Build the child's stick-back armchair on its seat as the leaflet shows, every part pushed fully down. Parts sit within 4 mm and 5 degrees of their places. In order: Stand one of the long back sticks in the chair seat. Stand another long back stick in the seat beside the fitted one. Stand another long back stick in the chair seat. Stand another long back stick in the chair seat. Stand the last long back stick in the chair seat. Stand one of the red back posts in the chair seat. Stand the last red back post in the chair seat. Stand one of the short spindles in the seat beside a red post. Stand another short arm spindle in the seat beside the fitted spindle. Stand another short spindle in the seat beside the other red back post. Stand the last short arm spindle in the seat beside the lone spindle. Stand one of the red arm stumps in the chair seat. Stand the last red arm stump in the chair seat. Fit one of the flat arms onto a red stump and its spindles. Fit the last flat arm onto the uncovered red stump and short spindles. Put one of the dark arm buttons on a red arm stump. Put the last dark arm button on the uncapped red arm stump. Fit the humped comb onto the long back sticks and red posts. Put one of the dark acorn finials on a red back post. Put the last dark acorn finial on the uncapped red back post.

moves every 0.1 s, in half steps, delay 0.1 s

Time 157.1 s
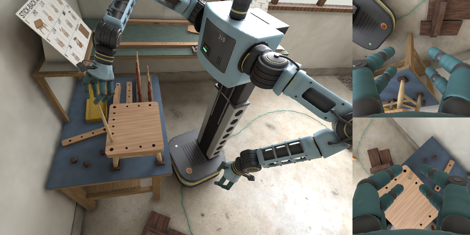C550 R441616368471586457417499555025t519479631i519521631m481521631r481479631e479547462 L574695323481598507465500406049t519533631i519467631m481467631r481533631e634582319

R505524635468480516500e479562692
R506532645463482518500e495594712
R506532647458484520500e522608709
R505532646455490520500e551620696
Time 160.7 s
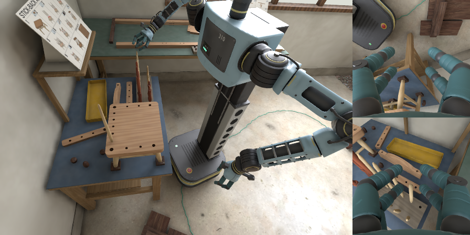C550 R454657533436556447436500577026t519479631i519521631m481521631r481479631e538570545 L574695324481598507465500406049t519533631i519467631m481467631r481533631e634582319

hold
hold
R499500496
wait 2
R500500497
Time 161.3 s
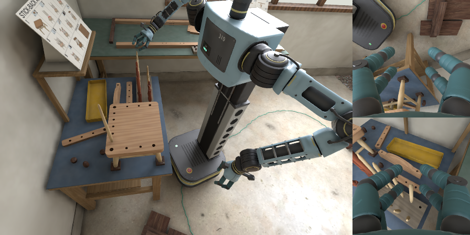C550 R454657533436556447436500577026t519479631i519521631m481521631r481479631e538570545 L574695324481598507465500406049t519533631i519467631m481467631r481533631e634582319

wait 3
R497512497
R493524493
R490536490
R489540491
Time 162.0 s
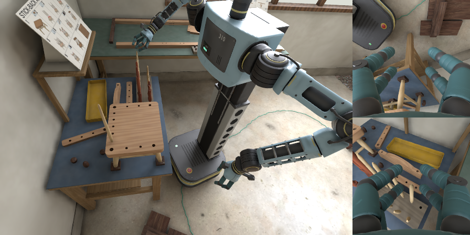C550 R453658532436556447436500577026t519479631i519521631m481521631r481479631e537571545 L574695324481598507465500406049t519533631i519467631m481467631r481533631e634582319

R492538491
R493534493
R495522494
hold
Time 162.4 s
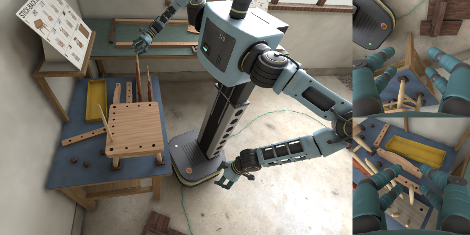C550 R451665531436556447436500577026t519479631i519521631m481521631r481479631e534575546 L574695324481598507465500406049t519533631i519467631m481467631r481533631e634582319

hold
Rt500506500i500494500m500495500r500505500
hold
Rt500506500i500494500m500495500r500505500
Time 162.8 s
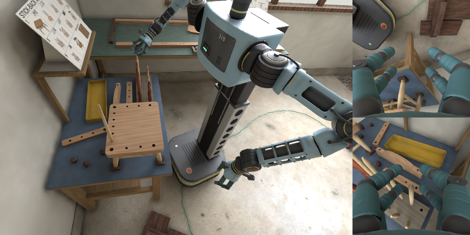C550 R451666530436556447436500577023t519481631i519520631m481521631r481479631e533576545 L574695324481598507465500406049t519533631i519467631m481467631r481533631e634582319

Rt500506500i500494500m500495500r500505500
Rt500506500i500494500m500495500r500505500
Rt500506500i500494500m500495500r500505500
Rt500506500i500494500m500495500r500505500
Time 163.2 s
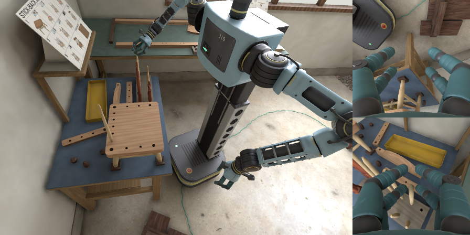C550 R451666530436556447436500577008t519489632i519512631m481514631r481486631e533576545 L574695324481598507465500406049t519533631i519467631m481467631r481533631e634582319

Rt500505500i500494500m500495500r500505500
Rt500503498i500496498m500496498r500504498
Rt500508495i500487493m500486493r500514493
Rt500510494i500484491m500483491r500517491
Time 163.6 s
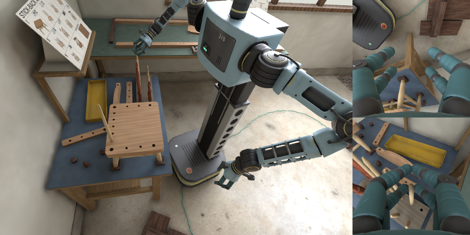C550 R451666530436556447436500577000t519494632i519507632m481512632r481488632e533576545 L574695324481598507465500406049t519533631i519467631m481467631r481533631e634582319

Rt500503498i500495497m500493497r500507497
Rt500501500i500498499m500496499r500504499
Rt500500499
hold
R501486499t500501499r500505498
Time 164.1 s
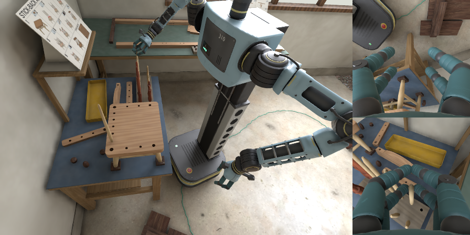C550 R451666530436556447436500577000t519494630i519507631m481511631r481489631e533576545 L574695324481598507465500406049t519533631i519467631m481467631r481533631e634582319

R501462499
R500438497e527464500
R496428496500498500500e528460498
R489428488m500495498e521460497
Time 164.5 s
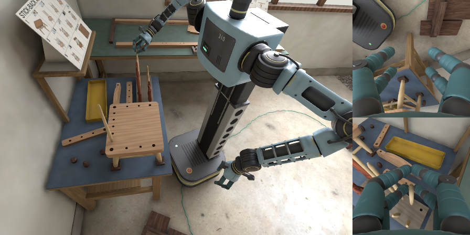C550 R451660530436556448437500577000t519493630i519507631m481511631r481489631e535573545 L574695324481598507465500406049t519533631i519467631m481467631r481533631e634582319

R480434478500496500500t500502500e510466496
R472440464
R465444451497496500500t500503500
R460446433497496500500
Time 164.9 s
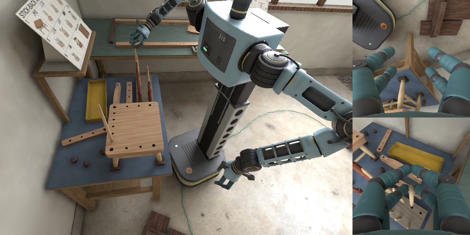C550 R448650526437557447435500576000t519493631i519507631m481511631r481489631e537567545 L574695324481598507465500406049t519533631i519467631m481467631r481533631e634582319

R456446418499496501500e476466492
R457446401t500502499e466456488
R459444388e461452484
R463444378500502500500e461452482
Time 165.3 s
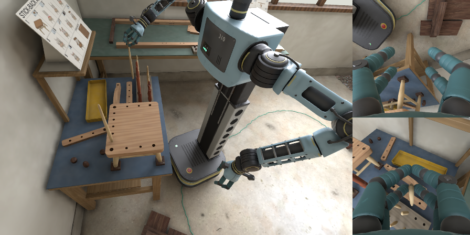C550 R441641513438556445434500575000t519494631i519507631m481511631r481489631e534562544 L574695324481598507465500406049t519533631i519467631m481467631r481533631e634582319

R469444373e464456482
R476444369500506500500e467464482
R483444368499508501500e474472486
R491442367499508501500
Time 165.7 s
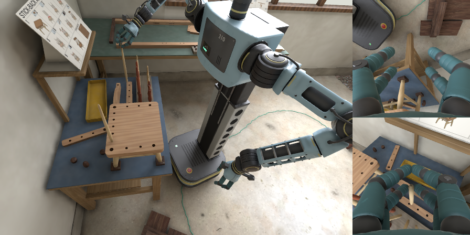C550 R435632492437556447436500577000t519494631i519507631m481511631r481489631e528554541 L574695324481598507465500406049t519533631i519467631m481467631r481533631e634582319

R493442367500508500500
R496440367500506500500e462510494
R495440368500508500500e451516494
R496440367499506501500
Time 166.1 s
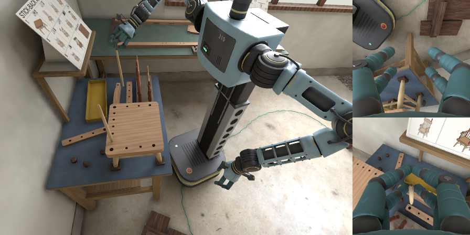C550 R434622471434557450439500579000t519494631i519507631m481511631r481489631e523553539 L574695324481598507465500406049t519533631i519467631m481467631r481533631e634582319

R496440367499506501500
R498444368
R497448374499504501500
R497456380499504501500
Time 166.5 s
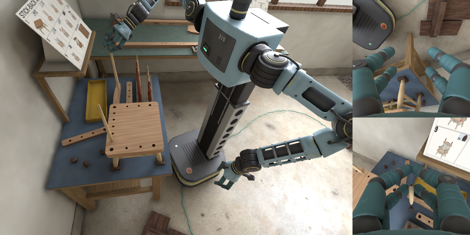C550 R433613448433557452442499581000t519494631i519507631m481511631r481489631e511561538 L574695324481598507465500406049t519533631i519467631m481467631r481533631e634582319

R499464381497504500500e399746406
R503474374497504500500e401702368
R508484362499504501500e408640345
R512490355500504503500
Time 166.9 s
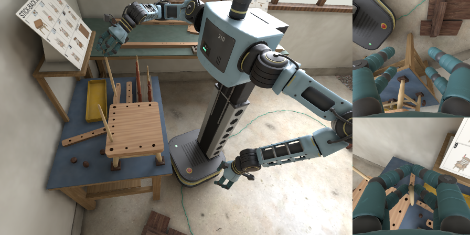C550 R432608429432557453444501583000t519494631i519507631m481511631r481489631e495598527 L574695324481598507465500406049t519533631i519467631m481467631r481533631e634582319

R515494355500506503500
R518496358500508503500
R519496359500510503500e456522341
R522498365500512503500e467508350
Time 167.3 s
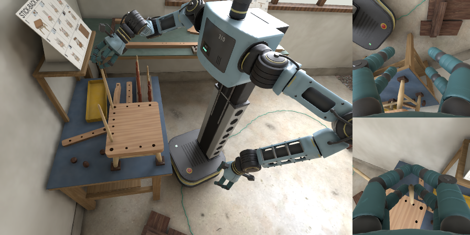C550 R434607405431557456447501585000t519494631i519507631m481511631r481489631e483611500 L574695323481598507465500406049t519533631i519467631m481467631r481533631e634582319

R521502376500512503500
R519508392500512503500
R516516411500512503500
R511522430500512503500
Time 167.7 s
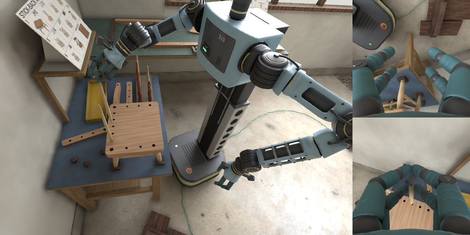C550 R437608385427557461453500588000t519494631i519507631m481511631r481489631e479612477 L574695323481598507465500406049t519533631i519467631m481467631r481533631e634582319

R509526448499510501500
R505530465
R504538480499504501500e508508488
R502542493
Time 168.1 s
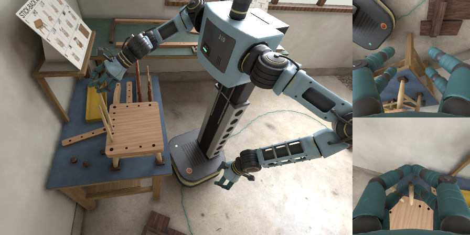C550 R439612376425556465458500591000t519494631i519507631m481511631r481489631e481613465 L574695323481598507465500406049t519533631i519467631m481467631r481533631e634582319

hold
R501516504
hold
hold
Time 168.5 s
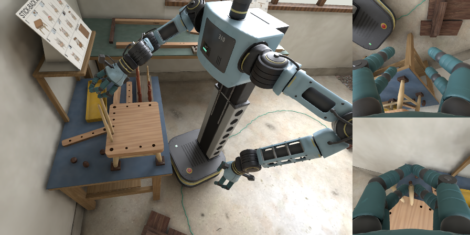C550 R439617375425556465458500591000t519494631i519507631m481511631r481489631e481614466 L574695323481598507465500406049t519533631i519467631m481467631r481533631e634582319

hold
hold
hold
R501498504
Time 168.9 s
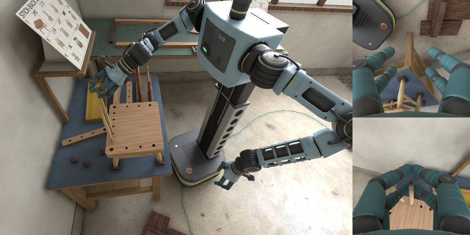C550 R439617375425556465458500591000t519494631i519507631m481511631r481489631e481615466 L574695323481598507465500406049t519533631i519467631m481467631r481533631e634582319

R501498507
hold
hold
hold
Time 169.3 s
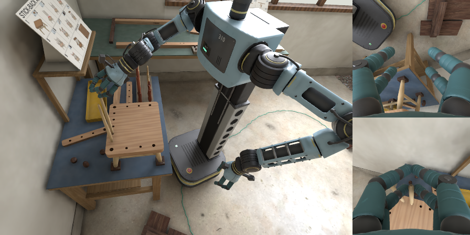C550 R439617376425556465458500591000t519494631i519507631m481511631r481489631e481615466 L574695323481598507465500406049t519533631i519467631m481467631r481533631e634582319

hold
hold
hold
R500500503
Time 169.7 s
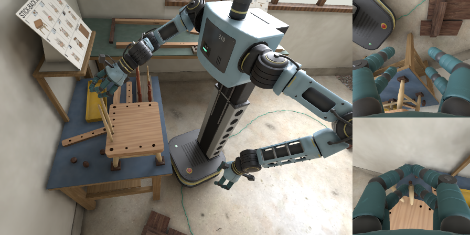C550 R439617376425556465458500591000t519494631i519507631m481511631r481489631e481615466 L574695323481598507465500406049t519533631i519467631m481467631r481533631e634582319

R499502501
hold
R499502501
R497502503
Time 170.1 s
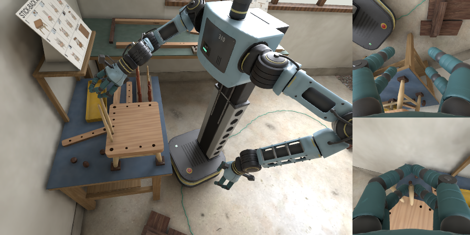C550 R438617376425556465458500591000t519494631i519507631m481511631r481489631e482615466 L574695323481598507465500406049t519533631i519467631m481467631r481533631e634582319

R497504503
hold
R500504503
R500504503
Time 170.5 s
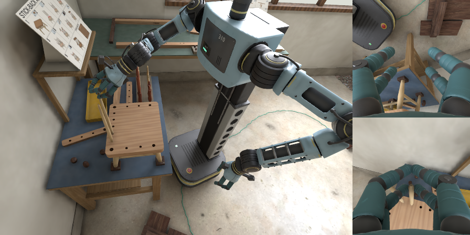C550 R438618376425556465458500591000t519494631i519507631m481511631r481489631e482615466 L574695323481598507465500406049t519533631i519467631m481467631r481533631e634582319

hold
R500504503
R503504503
R503504503
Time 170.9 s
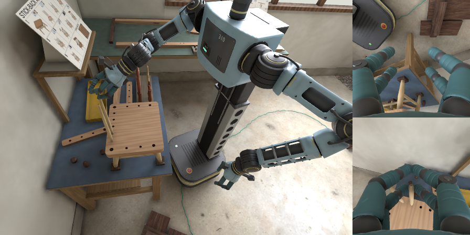C550 R438619376425556465458500591000t519494631i519507631m481511631r481489631e482615466 L574695323481598507465500406049t519533631i519467631m481467631r481533631e634582319

R503504503
R500504503
hold
hold
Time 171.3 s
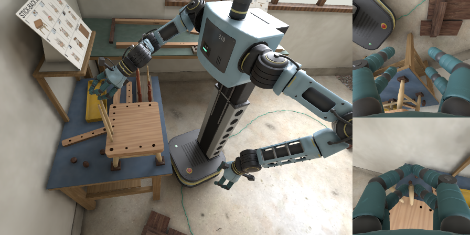C550 R438620375425556465458500591000t519494631i519507631m481511631r481489631e482616467 L574695323481598507465500406049t519533631i519467631m481467631r481533631e634582319

hold
R503508503
R504518504
R504526504
R504526504
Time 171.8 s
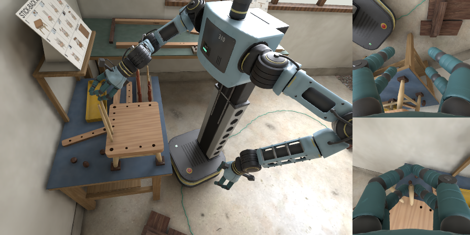C550 R438621375425556465458500591000t519494631i519507631m481511631r481489631e482616467 L574695323481598507465500406049t519533631i519467631m481467631r481533631e634582319

R503518503
R503510503
hold
hold
